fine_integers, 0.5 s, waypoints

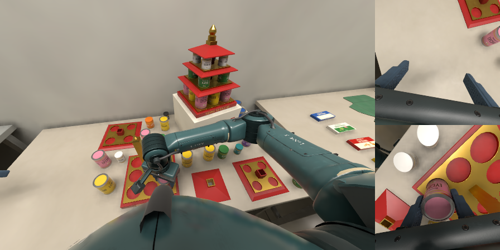R 316 36 819, 1 0 -100, 49 87 0, 52. L 421 594 903, 43 -25 -87, -50 -87 1, 110. Base. Head -10 44. Camera 110 -14 1295, 71 -12 -69, -17 -99 0
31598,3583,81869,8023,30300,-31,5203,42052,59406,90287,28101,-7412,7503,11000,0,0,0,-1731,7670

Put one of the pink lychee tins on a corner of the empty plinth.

31584,3576,81899,8023,30299,-37,6419,42046,59406,90294,28048,-7315,7659,11000,-54,10,-2,-1723,7671
